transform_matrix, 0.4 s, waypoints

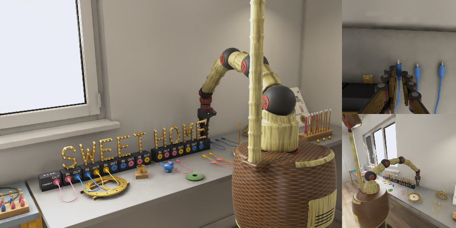R 786 -222 59, 6 0 -100, 7 -100 0, 10. Base. Camera -816 1037 671, 82 -52 -22, -54 -84 -3
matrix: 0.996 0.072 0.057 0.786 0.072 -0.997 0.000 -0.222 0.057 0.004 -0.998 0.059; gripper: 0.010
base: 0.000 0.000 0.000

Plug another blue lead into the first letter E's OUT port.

matrix: 0.998 0.027 0.051 0.786 0.027 -1.000 -0.007 -0.245 0.051 0.009 -0.999 0.201; gripper: 0.000
